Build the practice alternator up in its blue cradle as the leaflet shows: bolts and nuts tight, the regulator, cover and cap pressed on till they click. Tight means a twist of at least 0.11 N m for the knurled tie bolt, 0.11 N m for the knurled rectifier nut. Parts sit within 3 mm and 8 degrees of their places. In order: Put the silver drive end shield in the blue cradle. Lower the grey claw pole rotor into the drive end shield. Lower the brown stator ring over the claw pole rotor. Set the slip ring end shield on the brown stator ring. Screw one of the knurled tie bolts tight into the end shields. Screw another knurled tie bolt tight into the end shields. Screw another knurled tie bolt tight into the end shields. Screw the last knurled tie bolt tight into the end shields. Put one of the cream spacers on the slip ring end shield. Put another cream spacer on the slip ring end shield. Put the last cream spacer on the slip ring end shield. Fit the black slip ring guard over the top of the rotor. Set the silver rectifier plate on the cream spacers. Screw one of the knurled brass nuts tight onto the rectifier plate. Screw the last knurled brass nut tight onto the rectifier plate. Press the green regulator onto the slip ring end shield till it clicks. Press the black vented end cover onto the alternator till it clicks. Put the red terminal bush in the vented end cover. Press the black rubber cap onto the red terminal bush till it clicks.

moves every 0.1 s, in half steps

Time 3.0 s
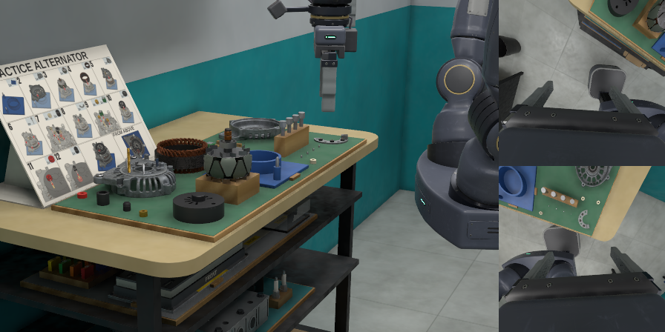C516 R562557760500600500505500600110e640508756 L534571590500600500505500600110e612510601

R502498500 L502498500
B502503495
R502500500 B508511484
B516521469
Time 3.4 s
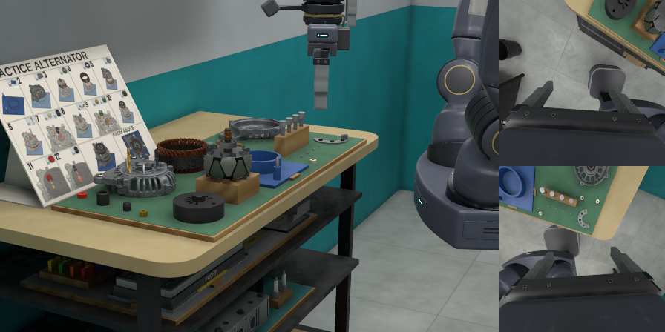C516 R563557761500600500509500600110e640508754 L529570592500600500509500600110e608510600

B523530454
B529537442
B534542434
B536544430
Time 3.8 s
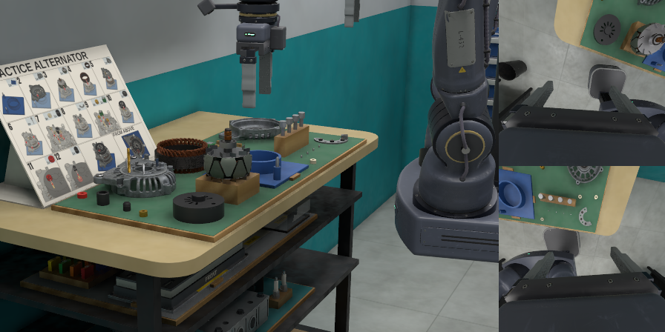C516 R564557757500600500526500597110e639508739 L501571597500600500526500597110e583510592

B536544430
B532541435
B527535445
B521528457
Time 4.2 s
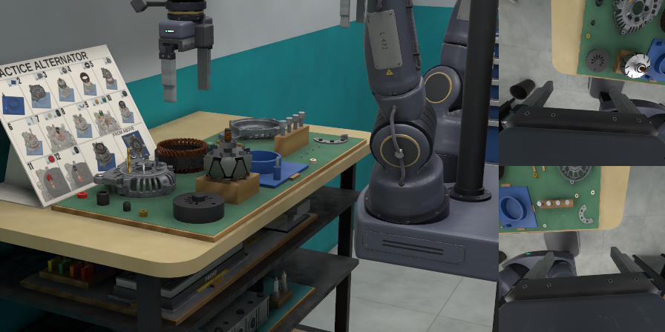C516 R564557754500600500543500590110e635508722 L473571608500600500543500590110e551510588

B514519471
B506509487
hold
hold
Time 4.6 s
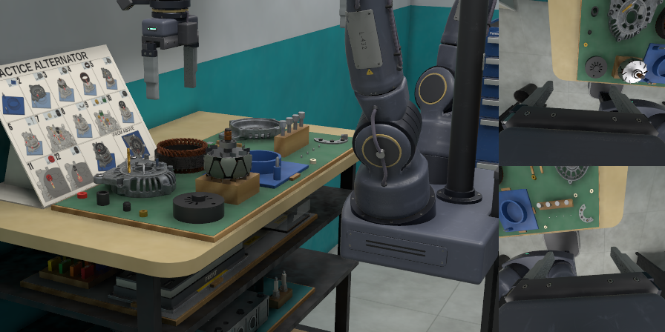C516 R565557753500600500546500589110e633508717 L468571611500600500546500589110e543510588

hold
hold
hold
hold
hold
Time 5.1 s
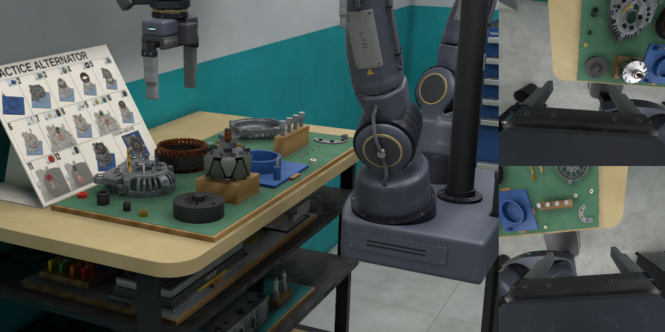C516 R564557753500600500546500589110e633508717 L468571611500600500546500589110e543510588

R487516508500500500476 L509508509506520497460
R468534516500502500500 L515518522512542497460
R448552524 L520528536518564496460
R437564528500504500500 L525534543522580497460
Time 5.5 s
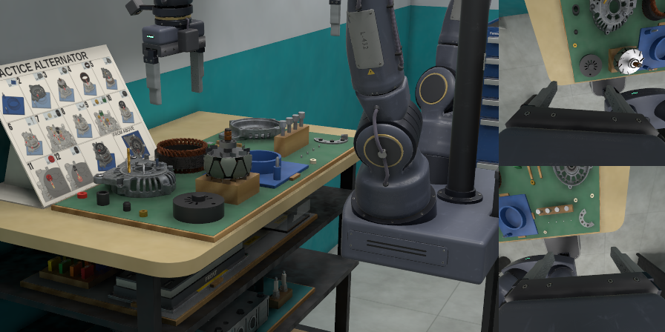C516 R558564757500600500547500588110e628508723 L470574615504600507569492572087e543510588

R429572531 L530538547526586499460
R427572533500504502500 L530538549530588502461
R431568532 L530536549533586506500
R433568532502504502500 L530536547531584510500
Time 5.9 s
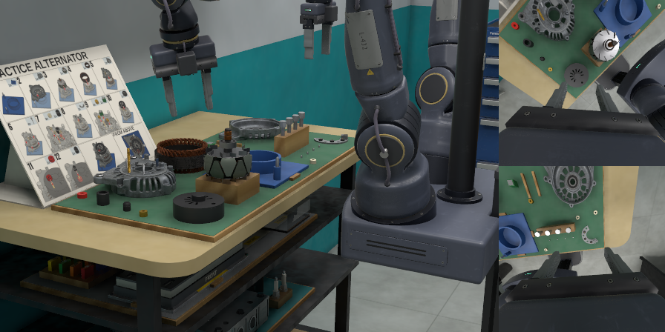C516 R542579763501600499549500587086e614511735 L476583626512596523598485513049e542510588

R429572533502504502500 L529534543532580514500
R429572533500504502500 L525530537530570515500
R429572533500504502500 L517522528523552511500
R429570533 L512514519517536508500
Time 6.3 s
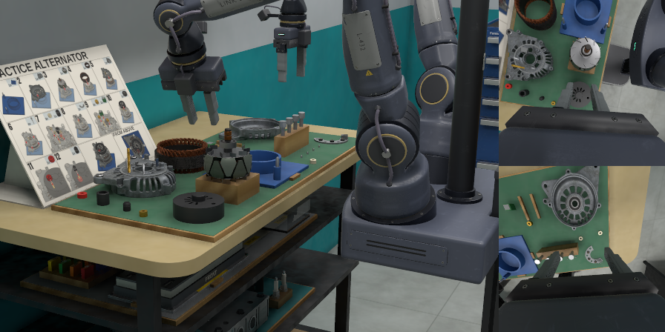C516 R527595770500600499552500585086e599518746 L481590634518592535592496462034e540511588

R429570533502504502500 L509506509509518505500
R431568532
R437568530500504502500
R447564524 L500498500500500500500
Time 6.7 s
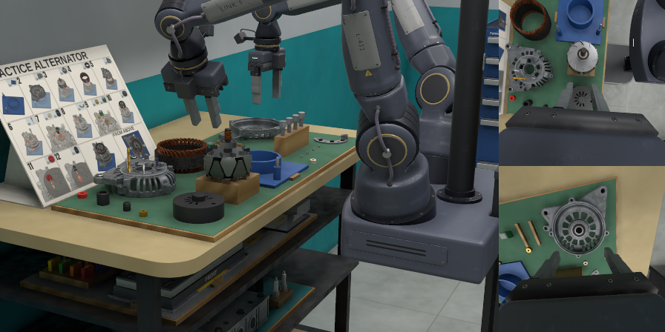C516 R511610777500600499554500584086e583529754 L482591635519591537589500454034e540511588

R468554516
R485538508
R496518504 L504498498
hold
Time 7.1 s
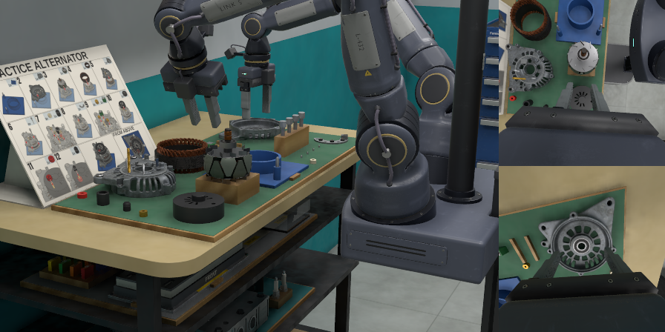C516 R506619779500600499555500584086e577535756 L482591635519591537589500454034e540511588

R502498500
hold
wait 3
R504496498
L504498498
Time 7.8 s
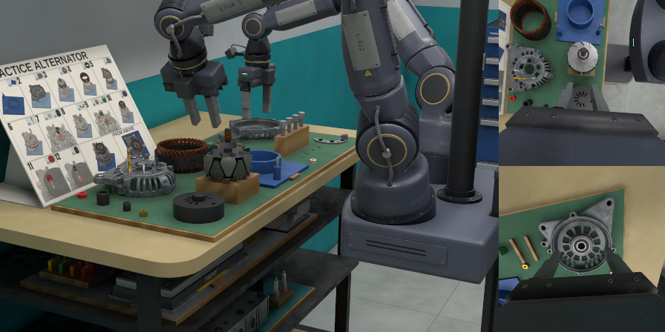C516 R507619779500600500555500584086e577535756 L482591635519591537589500454034e540511588

hold
L502498500
hold
R502510500e497510508
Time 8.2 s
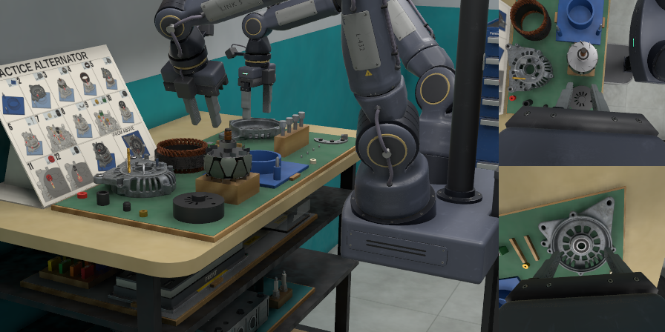C516 R507619779500600500555500584086e577534756 L482590635519591537589500454034e540511588

R500528500e493516511
R500540500500500500524e489518509
R500538498e489516507
R502528498e491512505
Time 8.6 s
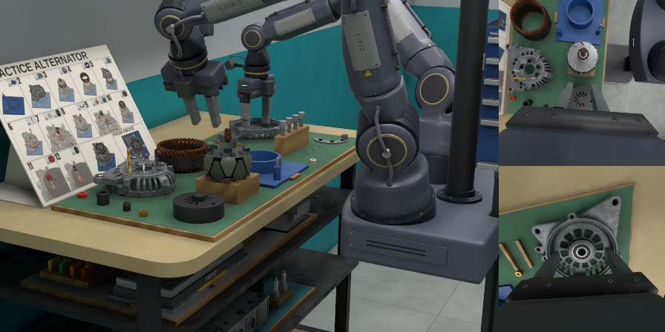C516 R506627779500600500554500584086e576538758 L482590635519591537589500454034e540511588

Re496506502
hold
R502498500
hold
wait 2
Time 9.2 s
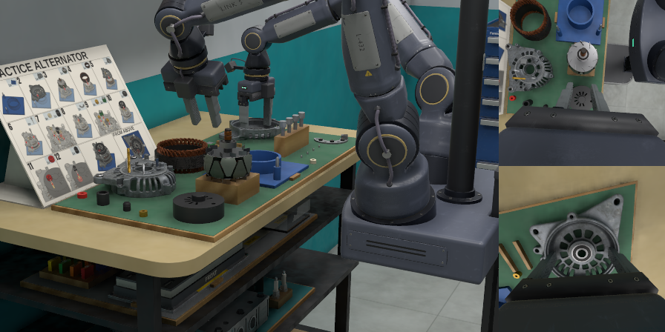C516 R506628779500600500555500584101e576538758 L482590635519591537589500454034e540511588

R502490500
R502478496
R500454482502492500500
R500434464502482500500
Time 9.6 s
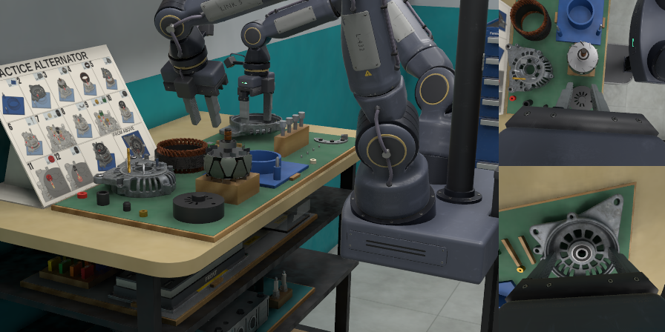C516 R506623777501600500551500586101e576536757 L482590635519591537589500454034e540511588

R501424441500470502500
R503424423500460502500
R502426411500452500500
R501434405500448500500
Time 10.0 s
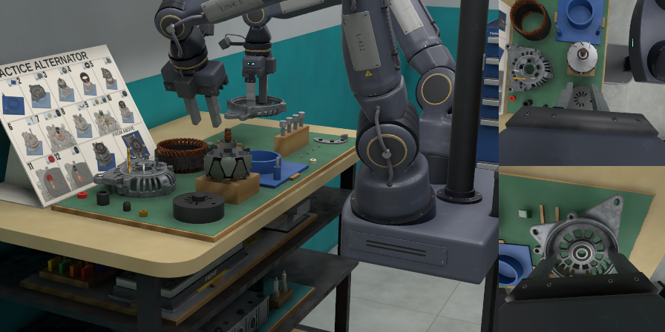C516 R507608761500600500523500597101e581528751 L482590635519591537589500454034e540511588

R500454399500446500500
R503474393500444500500
R503488387500440502500e499490488
R503494389498440502500
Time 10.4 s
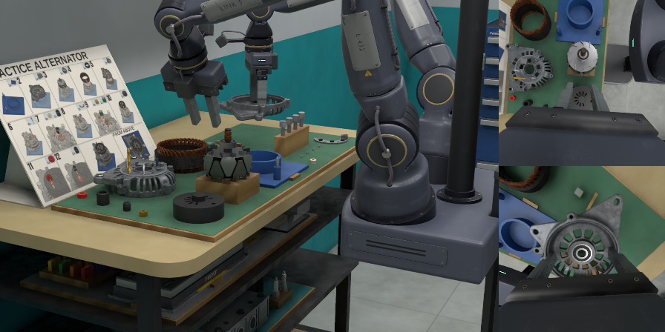C516 R507604737500600500479500598101e582524747 L482590635519591537589500454034e540511588

R503496391498440500500
R501496391500442500500
R501500389500442500500
R503506391500442500500
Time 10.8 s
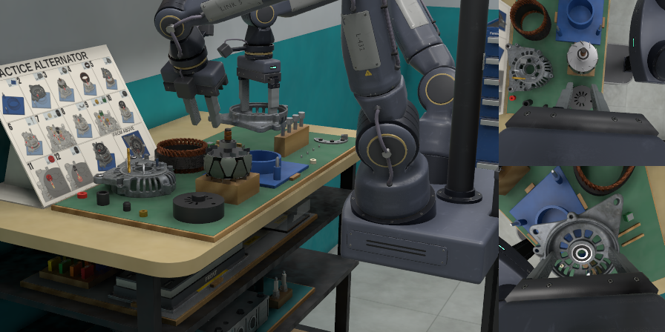C516 R507605714501600500439500579101e577523743 L482590635519591537589500454034e540511588

R504514399498446500500
R503520409498452500500
R503526439498468502500
R502526468498484502500
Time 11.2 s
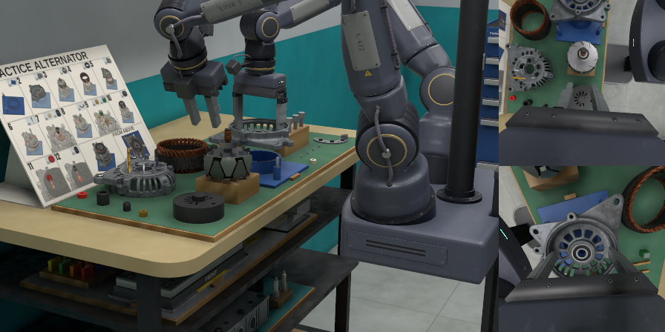C516 R507611697500600500418500557101e569526739 L482590635519591537589500454034e540511588

R503514492500494500500
hold
hold
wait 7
R502496500
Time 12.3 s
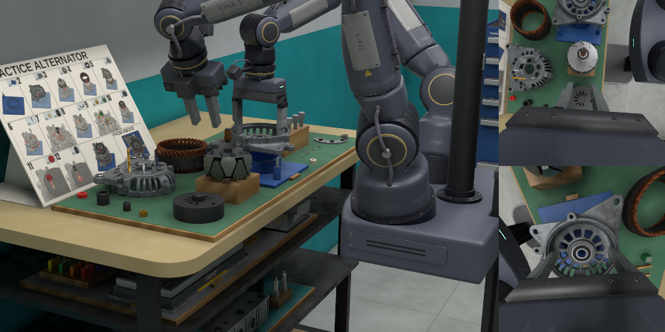C516 R507612697500600500417500556101e568527738 L482590635519591537589500454034e540511588

R502500498
R500502498
R502500500
R502500500
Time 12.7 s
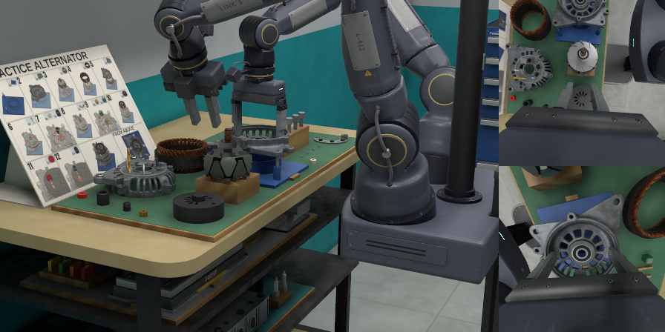C516 R507613696501600500417500556101e567527738 L482590635519591537589500454034e540511588

hold
R502498500
R502498500
R502502500
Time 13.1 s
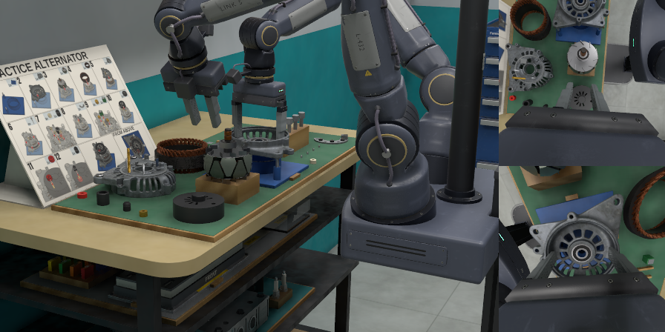C516 R507614696500600500417500556101e567527738 L482590635519591537589500454034e540511588

R502504500
R502506500
R502506500
R502506500
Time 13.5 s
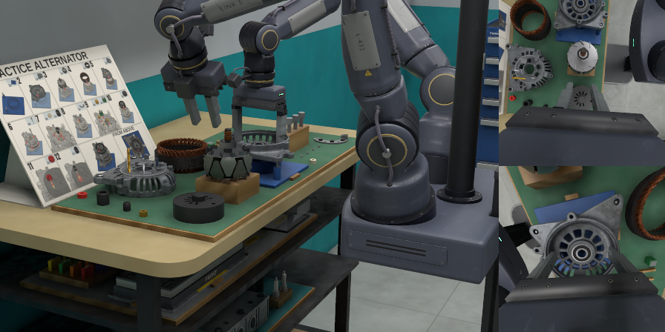C516 R507617696501600500417500556101e566528739 L482590635519591537589500454034e540511588

R502506500
R502506500
R502506500
R502506500
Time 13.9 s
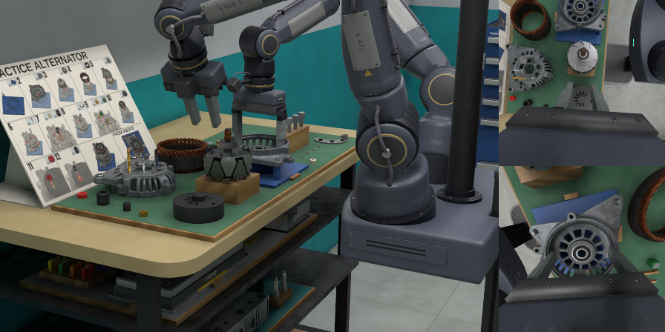C516 R507619696501600500417500556101e565529739 L482590635519591537589500454034e540511588

R502504500
R502504500
hold
hold
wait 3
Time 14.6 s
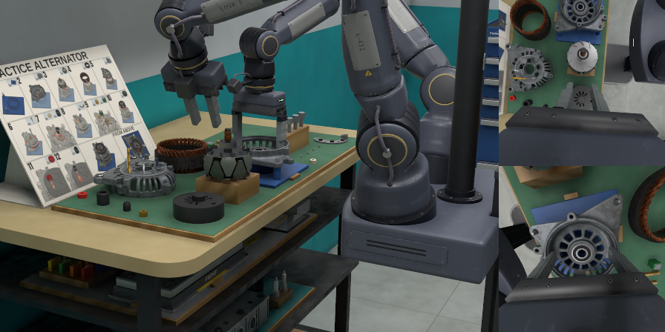C516 R507619696500600500417500556101e565529739 L482590635519591537589500454034e540511588

R502502500500502500490 L512500517
R502498500500502500490 L522500536
R502478500500502502490e507498505 L528502549
R499454490495500505514e517492508 L531506555
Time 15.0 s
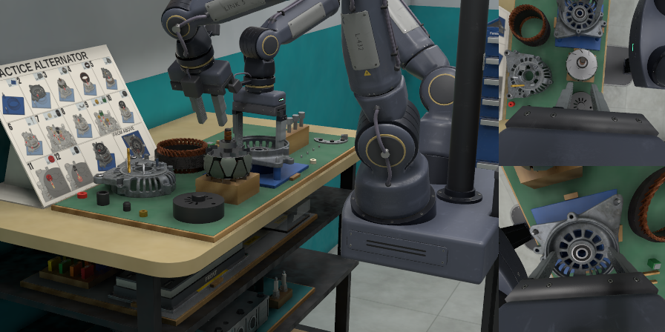C516 R507618696500600500417500556091e565529739 L485591642519591537589500454034e540510588

R489446455472494515500 L533510557
R476452418449490528500 L531510555
R470458397438488536500 L525508543
R466462387436488538500 L518506530
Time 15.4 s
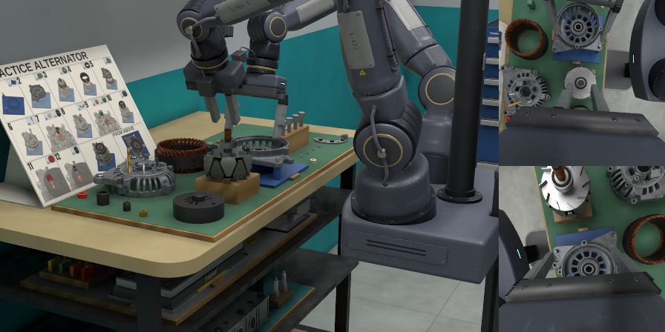C516 R502607681483593468414502550110e571529746 L491593653519591537589500454034e539510589

R468474397447492532500 L512502517
R467486411464496522500
R468500421481498512500
R470510431
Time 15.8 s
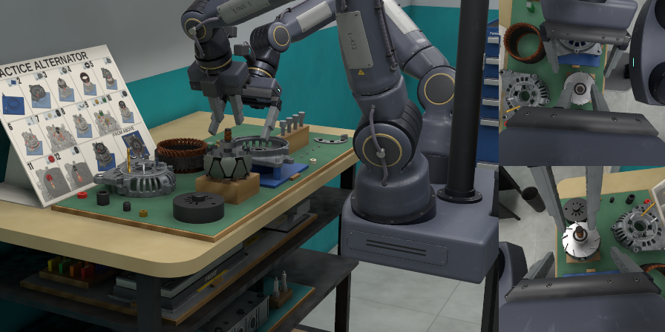C516 R495604661470577444411500546110e565535747 L492594655519591537589500454034e539510590

R475510445
R483508460
R494504481
hold
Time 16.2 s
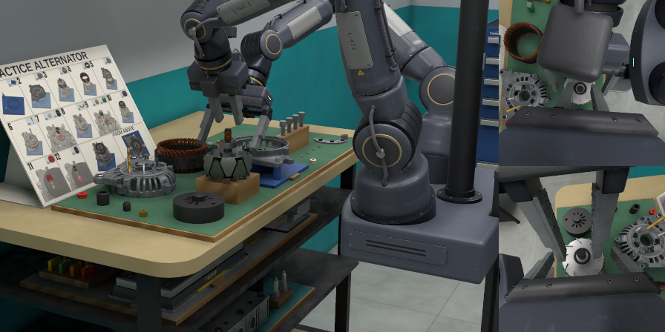C516 R490606652470577443411500546110e558536741 L492594655519591537589500454034e539510590

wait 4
R502500502
hold
hold
hold
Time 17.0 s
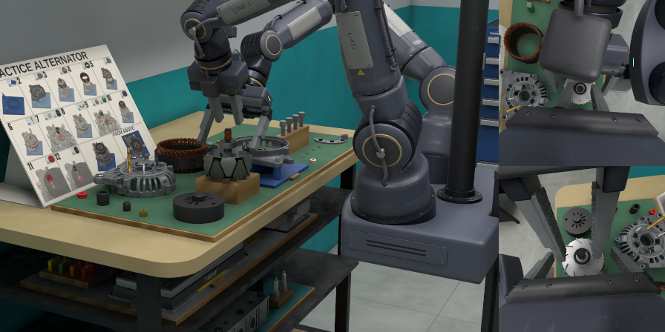C516 R490606653470577443411500546110e558536741 L492594655519591537589500454034e539510590

R502514500 L500516500
R502532502 L498532502
R502538502 L500538502
R502532502 L502534500
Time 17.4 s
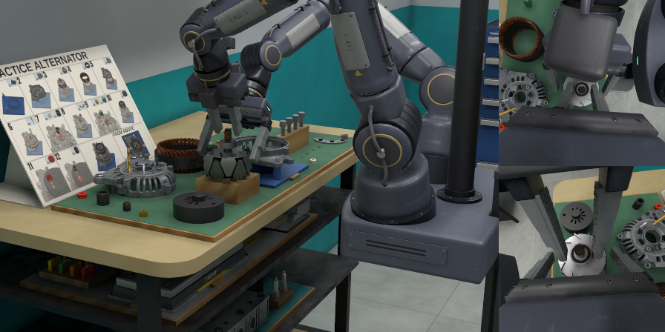C516 R490613653470577443411500546110e556538741 L492600655520591537589500454034e536511591

R502518500 L504518500
L504504500
hold
R504498500500498500460 L502498500500500500466
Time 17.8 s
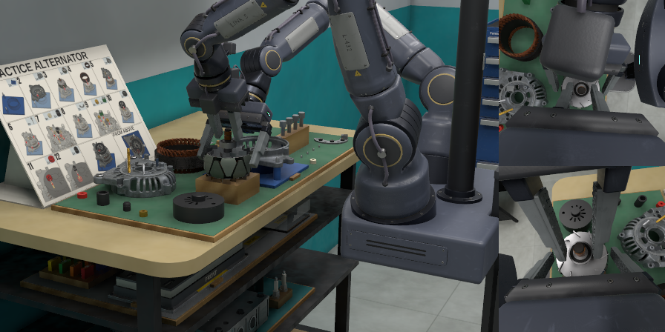C516 R490614653470577443411500546110e555539741 L492602655519591537589500454034e535511591

R502498500500498500460
R502498500498500500460
hold
R502498500500500500460
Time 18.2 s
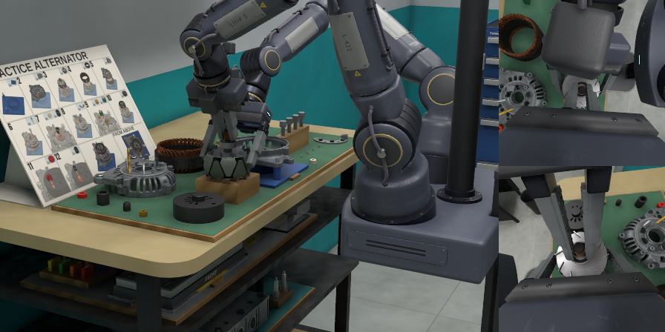C516 R490614653471576443411500546097e555540741 L492602655519591537589500454015e535511591

R502498500500500500490
R502498500500500500490
R502498500500500500490
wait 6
R502490500 L502490500
R502478500 L502478500
R502460500e511494505 L504460500
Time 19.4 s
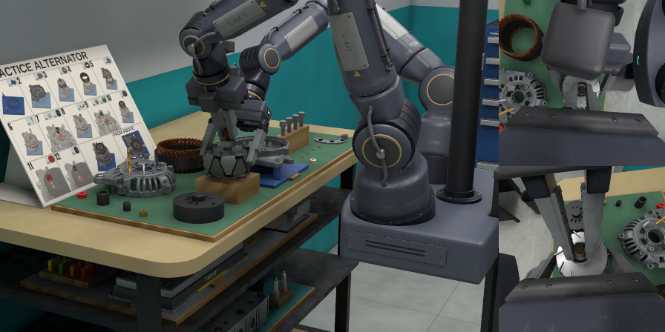C516 R490613653471577443411501546097e556539741 L491600655520591537589499454014e536511591

R502446502e515488506 L504446502
R502438502e517484504 L504438502
R502430504e518482502 L502430502
R505432509 L505430505
